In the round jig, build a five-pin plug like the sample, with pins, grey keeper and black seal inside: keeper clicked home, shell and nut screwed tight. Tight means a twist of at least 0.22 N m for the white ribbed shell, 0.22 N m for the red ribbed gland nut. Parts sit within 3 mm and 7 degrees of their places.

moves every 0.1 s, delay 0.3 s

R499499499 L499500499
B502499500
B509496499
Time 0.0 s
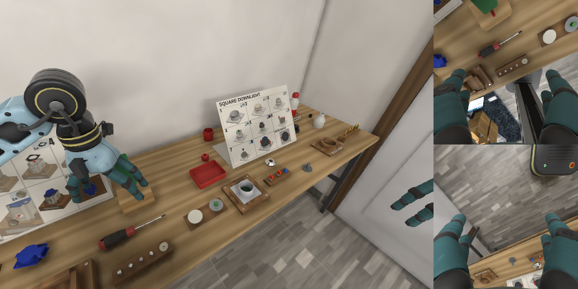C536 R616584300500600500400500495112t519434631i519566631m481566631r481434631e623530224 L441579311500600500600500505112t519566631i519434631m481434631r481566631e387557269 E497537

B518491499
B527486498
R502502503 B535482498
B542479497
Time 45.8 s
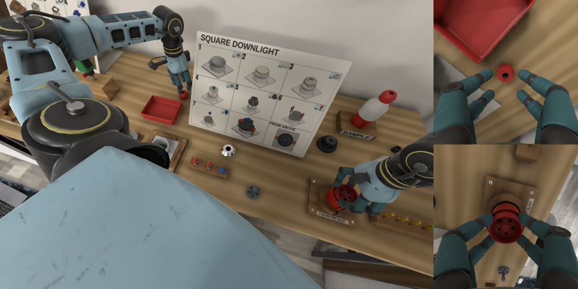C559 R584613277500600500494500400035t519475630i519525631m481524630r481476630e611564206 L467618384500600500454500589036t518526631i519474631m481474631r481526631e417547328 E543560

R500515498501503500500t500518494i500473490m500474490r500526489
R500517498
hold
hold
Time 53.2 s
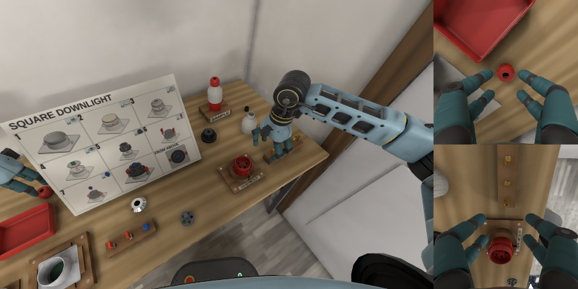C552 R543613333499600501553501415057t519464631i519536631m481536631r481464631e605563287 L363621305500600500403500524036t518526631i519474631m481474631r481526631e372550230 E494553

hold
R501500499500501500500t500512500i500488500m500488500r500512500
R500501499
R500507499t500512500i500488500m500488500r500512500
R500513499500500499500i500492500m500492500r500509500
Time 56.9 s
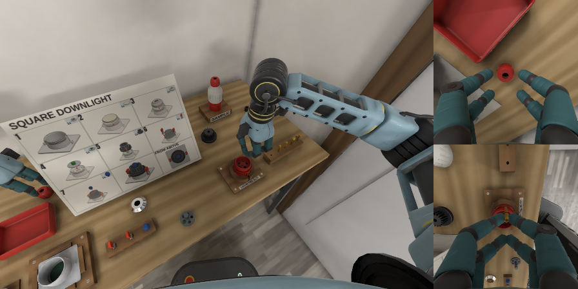C552 R523602322500600501551501414003t519492631i519511631m481507630r481496631e595562295 L363621305500600500403500524036t518526631i519474631m481474631r481526631e373550230 E494553

Re500500500
Rt500509496i500485493m500490495r500511494
Rt500506498i500490496m500494497r500507497
Rt500505498i500491496m500495498r500505497
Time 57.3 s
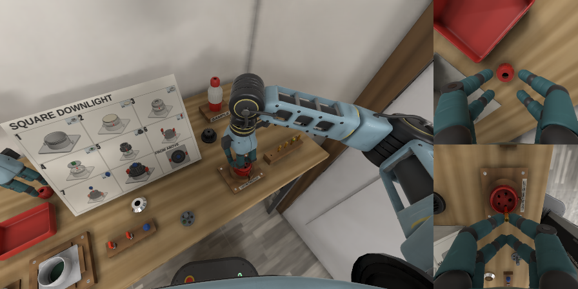C552 R515607318500600501551500414003t519492631i519511631m481507630r481496631e588565298 L363621305500600500403500524036t518526631i519474631m481474631r481526631e373550230 E494553

hold
R501502500499500500500i500491497
R501505501
R501506500499500500500
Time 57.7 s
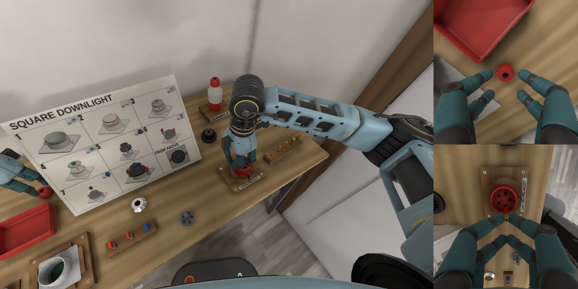C552 R515607318500600501551500414003t519491631i519511632m481508630r481495631e588565298 L363621305500600500403500524036t518526631i519474631m481474631r481526631e373550230 E494553

R501506500
R501505499
R501506499
R501509499
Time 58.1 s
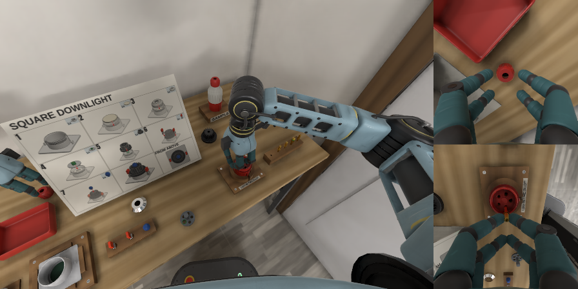C552 R515609318500600499551499414004t519492631i519511632m481507630r481495630e588565298 L363621305500600500403500524036t518526631i519474631m481474631r481526631e373550230 E494553

R501513499
R501516500
R501517500
R501512500
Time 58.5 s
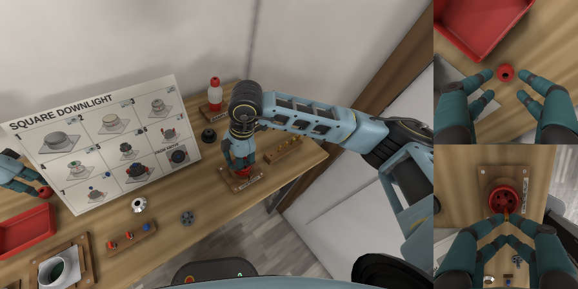C552 R515611318500600499551499414004t519492631i519511632m481507630r481495630e588566298 L363621305500600500403500524036t518526631i519474631m481474631r481526631e373550230 E494553

hold
hold
R501501499i500489496r500507498
Rt500506498i500488495m500492497r500508497
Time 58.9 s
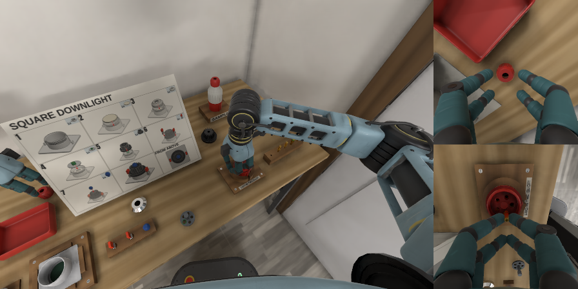C552 R515616318500600499551499414004t519492631i519511632m481507630r481495630e588568297 L363621305500600500403500524036t518526631i519474631m481474631r481526631e373550230 E494553

Rt500507497i500486494m500491496r500509496
Rt500504499i500493498m500495498r500505498
Rt500501500i500501500m500501500r500499500
Rt500498500i500503500m500502500r500497500
Rt500496500i500505500m500504500r500495500
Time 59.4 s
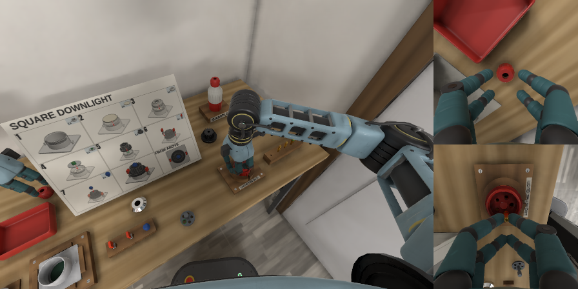C552 R515616318500600499551499414003t519491631i519511632m481507631r481495631e588568297 L363621305500600500403500524036t518526631i519474631m481474631r481526631e373550230 E494553

R503493500t500492499i500508500m500507500r500491500
R506478502t500493499i500509500r500491500
R519473509t500496499i500505500m500505500
R537483519t500499500i500500499m500503500
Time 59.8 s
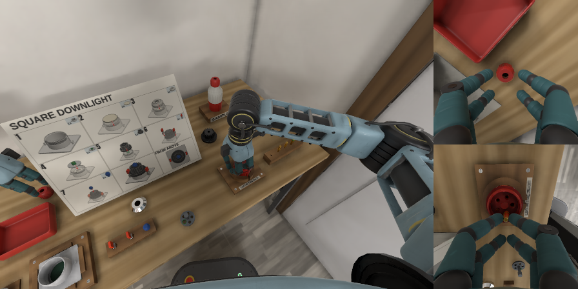C552 R515616318500600499551499414008t519488632i519512631m481510631r481492631e588568297 L363621305500600500403500524036t518526631i519474631m481474631r481526631e373550230 E494553

R554499528i500498500r500498500
R564510533
R567515534
R566516534i500499500
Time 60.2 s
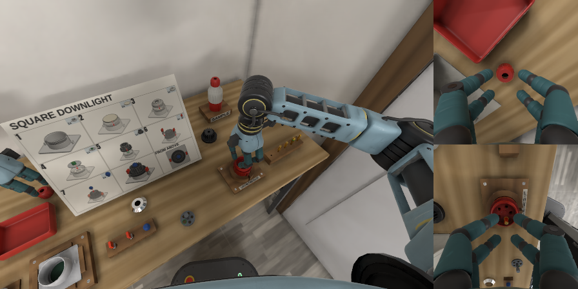C552 R523610323500600499551500414020t519483631i519519631m481516631r481484631e592565296 L363621305500600500403500524036t518526631i519474631m481474631r481526631e373550230 E494553

R556519528
R539524519
R521523509
R509515503
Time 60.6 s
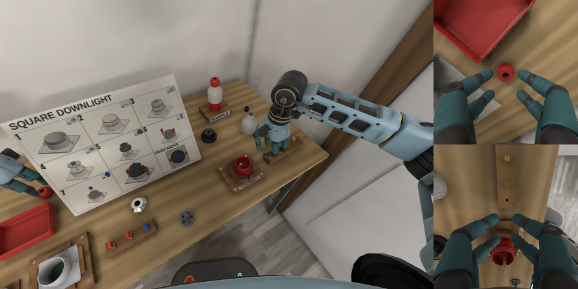C552 R544615334499600499551499414018t519483631i519517631m481516631r481484631e603563288 L363621305500600500403500524036t518526631i519474631m481474631r481526631e372550230 E494553

hold
hold
R500500499
hold
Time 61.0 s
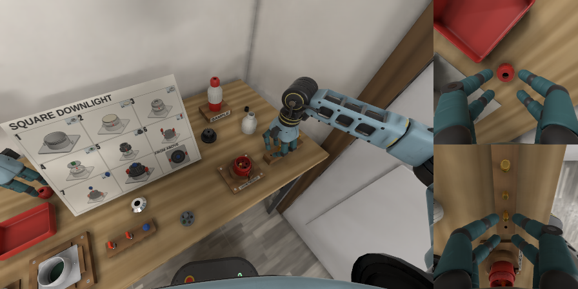C552 R551621338500600499551499414018t519483631i519517631m481516631r481484631e607564285 L363621305500600500403500524036t518526631i519474631m481474631r481526631e372550230 E494553

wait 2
Rt500505500i500494500m500496500r500505500
hold
Rt500505500m500496500
Rt500505500i500494500m500496500r500505500
Rt500505500i500494500m500496500r500505500
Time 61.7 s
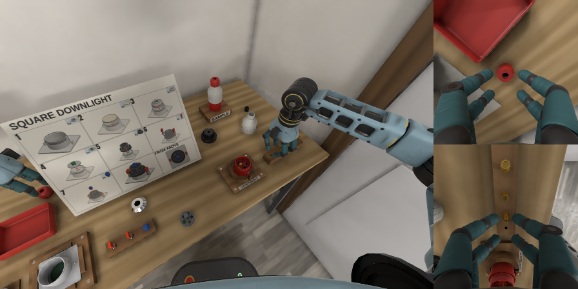C552 R551622338500600499551499414016t519484631i519516631m481516631r481484631e607564285 L363621305500600500403500524036t518526631i519474631m481474631r481526631e372550230 E494553

Rt500503500i500497500m500496500
Rt500500499i500500499m500496500r500505500
Rm500496500r500505500
Rm500496500
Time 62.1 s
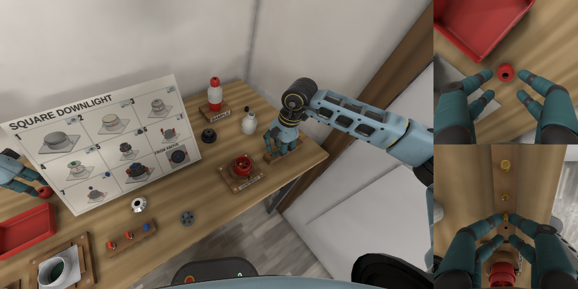C552 R551622338500600499551499414005t519489632i519511632m481511631r481490631e607564285 L363621305500600500403500524036t518526631i519474631m481474631r481526631e372550230 E494553

R501498499t500503499i500494498m500498499r500502499
R501489499t500507498i500489496m500492496r500507496
R501477499t500511496i500484493m500487493r500513492
R495462497i500484493m500487493r500513493
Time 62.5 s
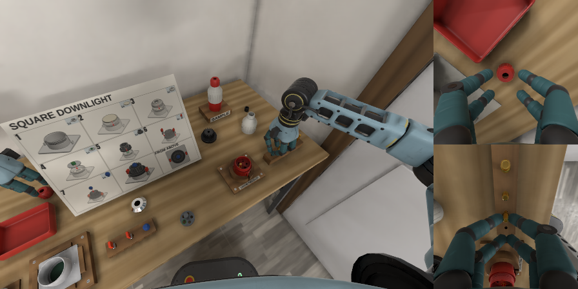C552 R551622338500600499551499414007t519489631i519511631m481508631r481494631e607564285 L363621305500600500403500524036t518526631i519474631m481474631r481526631e372550230 E494553

R486450493
R470450486
R454461479
R441475474
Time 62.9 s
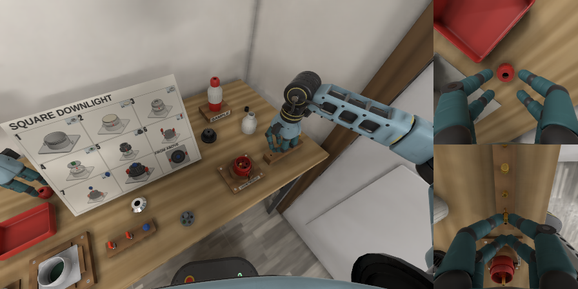C552 R551615338500600500551500414003t519491631i519510631m481507630r481495630e607562285 L363621305500600500403500524036t518526631i519474631m481474631r481526631e372550230 E494553

R434485471
R435494471
R440504472
R454514478
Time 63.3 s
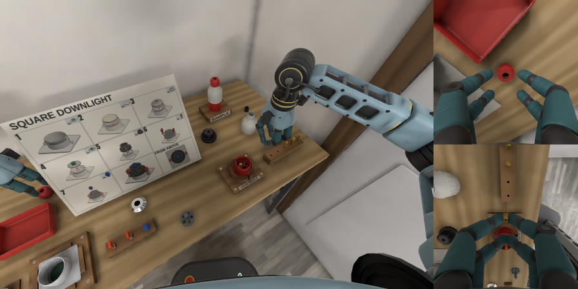C552 R538601332500600500551500414002t519491631i519509631m481506630r481495630e601560291 L363621305500600500403500524036t518526631i519474631m481474631r481526631e372550230 E494553

R474522486
R490522494
hold
R501506499t500508497i500487495m500490495r500510495
